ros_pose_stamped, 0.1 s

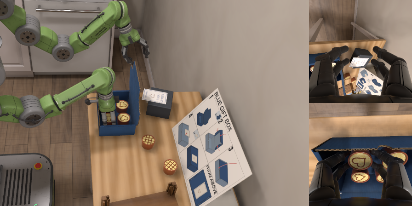R 510 -74 34, 14 0 -99, 0 100 0, 50, tips 19 -33 146, 18 32 146, -18 32 146, -18 -32 146. L 660 179 179, 44 -17 -88, 90 14 42, 58, tips 19 37 146, 18 -37 146, -18 -37 146, -18 37 146. Base. Camera 360 -1131 1264, 22 67 -71, 98 -16 14
right_pose: {position: {x: 0.5101, y: -0.0744, z: 0.0340}, orientation: {x: -0.001, y: 0.998, z: -0.001, w: 0.070}}
right_gripper: {position: 0.0497}
right_thumb: {thumb_x: 0.0188, thumb_y: -0.0334, thumb_z: 0.1463}
right_index: {index_x: 0.0184, index_y: 0.0323, index_z: 0.1464}
right_middle: {middle_x: -0.0184, middle_y: 0.0319, middle_z: 0.1462}
right_ring: {ring_x: -0.0184, ring_y: -0.0324, ring_z: 0.1461}
left_pose: {position: {x: 0.6603, y: 0.1791, z: 0.1794}, orientation: {x: 0.651, y: 0.719, z: 0.085, w: 0.227}}
left_gripper: {position: 0.0576}
left_thumb: {thumb_x: 0.0189, thumb_y: 0.0370, thumb_z: 0.1462}
left_index: {index_x: 0.0184, index_y: -0.0366, index_z: 0.1460}
left_middle: {middle_x: -0.0184, middle_y: -0.0367, middle_z: 0.1464}
left_ring: {ring_x: -0.0184, ring_y: 0.0368, ring_z: 0.1464}
base: {forward: 0.0000, left: 0.0000, turn_left: 0.000}

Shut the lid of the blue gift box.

right_pose: {position: {x: 0.5102, y: -0.0742, z: 0.0493}, orientation: {x: -0.001, y: 0.998, z: -0.001, w: 0.070}}
right_gripper: {position: 0.0506}
right_thumb: {thumb_x: 0.0188, thumb_y: -0.0339, thumb_z: 0.1463}
right_index: {index_x: 0.0184, index_y: 0.0329, index_z: 0.1464}
right_middle: {middle_x: -0.0184, middle_y: 0.0333, middle_z: 0.1462}
right_ring: {ring_x: -0.0184, ring_y: -0.0337, ring_z: 0.1462}
left_pose: {position: {x: 0.6603, y: 0.1793, z: 0.1794}, orientation: {x: 0.651, y: 0.719, z: 0.085, w: 0.227}}
left_gripper: {position: 0.0581}
left_thumb: {thumb_x: 0.0189, thumb_y: 0.0373, thumb_z: 0.1462}
left_index: {index_x: 0.0184, index_y: -0.0369, index_z: 0.1461}
left_middle: {middle_x: -0.0184, middle_y: -0.0370, middle_z: 0.1464}
left_ring: {ring_x: -0.0184, ring_y: 0.0372, ring_z: 0.1464}
base: {forward: 0.0000, left: 0.0001, turn_left: 0.000}
